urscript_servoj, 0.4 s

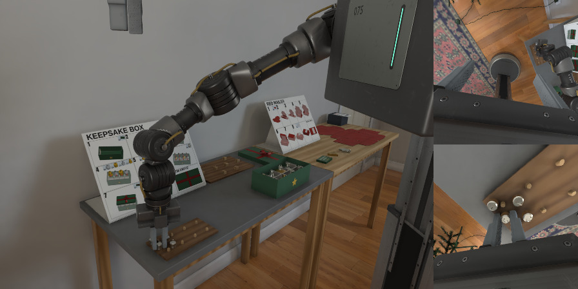R joints 62 3 -101 40 -61 -9 22, 568 -132 22, 0 0 -100, -96 -26 0, 16. L joints 129 6 -116 72 -84 43 150, 570 118 574, 1 0 -100, 0 -100 0, 110. Torso joints 879. Base. Camera 484 586 546, -9 -95 -31, -100 9 3
servoj([1.0885, 0.0558, -1.7608, 0.6950, -1.0636, -0.1560, 0.3802]) # right
rq_move(217) # right
servoj([2.2568, 0.1044, -2.0182, 1.2633, -1.4665, 0.7474, 2.6111]) # left
rq_move(0) # left
set_torso([0.879])
set_base([0.000, 0.000, 0.0000])

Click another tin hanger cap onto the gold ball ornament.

servoj([1.1498, 0.1424, -1.6996, 0.9168, -1.1636, -0.2204, 0.4850]) # right
rq_move(254) # right
servoj([2.2571, 0.1051, -2.0172, 1.2651, -1.4665, 0.7468, 2.6124]) # left
